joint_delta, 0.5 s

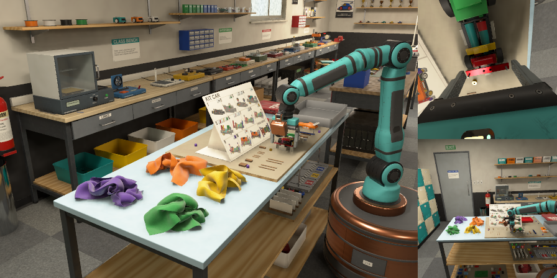R joints -8 1 111 0 68 -43, 640 77 48, 0 0 -100, -78 63 0, 100. Base. Camera 1181 1577 618, -12 -93 -33, -99 13 0

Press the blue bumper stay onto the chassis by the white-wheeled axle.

R507486488500527493500
